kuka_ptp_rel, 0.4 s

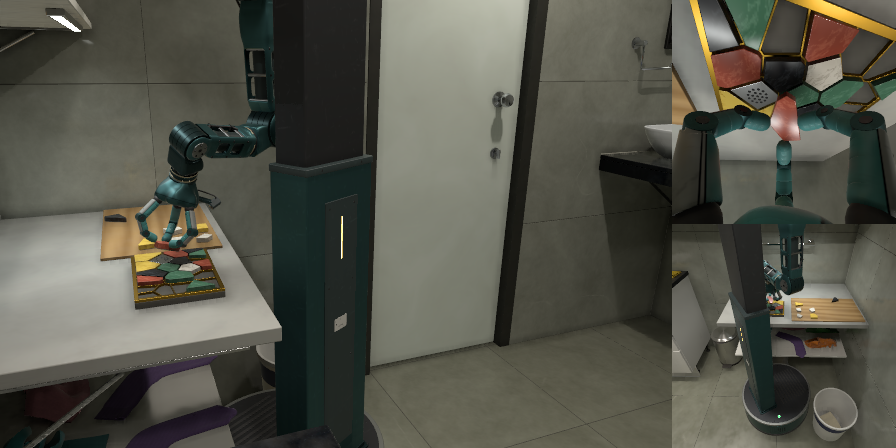R joints -97 -12 109 -30 -107 -37, 113 271 73, 5 39 -92, -71 66 24, 33, tips 0 -26 136, 22 13 136, -21 12 136. Torso joints 810. Base. Camera -887 925 470, 59 -75 -29, -78 -62 1

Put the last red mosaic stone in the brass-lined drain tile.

PTP_REL {A1 -10.41, A2 10.73, A3 -12.42, A4 -8.62, A5 5.77, A6 -29.94}
GRIP(18.6)
SET_middle({middle_x -1.0, middle_y 0.5, middle_z 0.1})
